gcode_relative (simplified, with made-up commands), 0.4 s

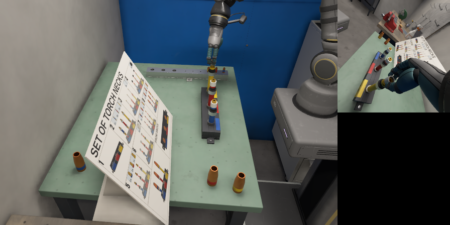R 420 -89 180, 0 -1 -100, 34 94 -1, 14, tips 13 26 105, 20 52 105, 5 53 105. Base. Camera 506 747 627, 7 -76 -64, -100 -9 0

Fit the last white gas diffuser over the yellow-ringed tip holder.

G91 G1 X-0.2 Y-0.1 Z-7.2 A0.0 B0.0 C0.0 S0.0
